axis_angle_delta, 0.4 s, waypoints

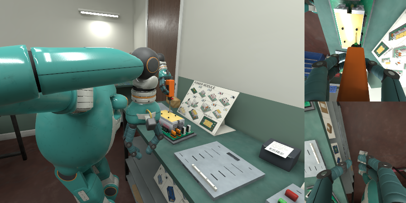R 270 -397 222, 0 1 -100, -97 -25 0, 14, tips 0 -16 145, 12 14 146, -12 15 146. L 453 178 245, 26 -48 -84, 87 50 -1, 35, tips 0 26 145, 12 -26 146, -12 -26 146. Base. Camera 261 -755 482, 8 95 -31, 100 -8 2

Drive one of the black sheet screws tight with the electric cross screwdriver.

right position: 0.0 0.0 0.0; thumb: 0.0 0.1 0.0; index: 0.0 -0.1 0.0; middle: 0.0 0.0 0.0
left position: 0.0 0.0 -1.0; gripper: 2.0; thumb: 0.0 -3.0 -1.3; index: 0.0 2.5 -0.9; middle: 0.0 2.5 -0.9
base: 0.0 0.0 0.0
